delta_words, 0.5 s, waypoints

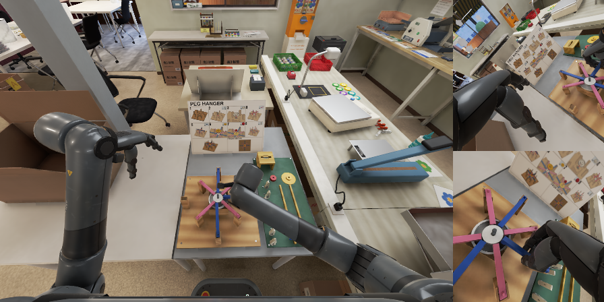R 51 656 330, -1 96 -28, -1 28 96, 7, tips 17 35 123, 25 59 125, 6 59 125, -14 43 56. L -254 417 330, -1 100 -1, -33 -1 -94, 96, tips 17 13 122, 29 -106 123, 6 -107 125, -18 -107 121. Base. Head 0 49. Camera 759, 0 75 66, 100 0 0

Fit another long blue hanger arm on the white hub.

R right 1 down 9 near 3 tipaway 16 ccw 2 open 3t500499500i500502500m500501500r500500500 L right 0 B500500500
